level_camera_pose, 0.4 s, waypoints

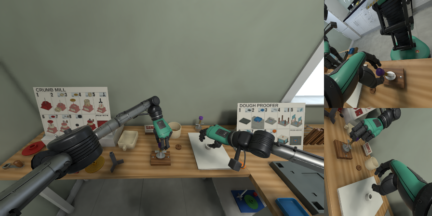R 219 424 352, 0 93 38, -68 -28 68, 29, tips 15 25 124, 24 69 125, 7 69 126, -9 40 66, -21 39 59. L -7 462 369, 0 100 1, -53 -1 85, 32, tips 15 -23 124, 24 -71 125, 6 -70 125, -10 -42 56, -22 -42 51. Base. Camera 596, 0 54 84, 100 0 0
R555606338500593538432472568029t500500500i500500500m500500500r500500500l500500500 L498616342500600501447499585032t500500500i500500500m500500500r500500500l500500500 B500500500

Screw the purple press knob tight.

Rt500499500i500499500m500501500r500500499l500501500 L498615342500600500409500541034m500498500r500501507l501503507
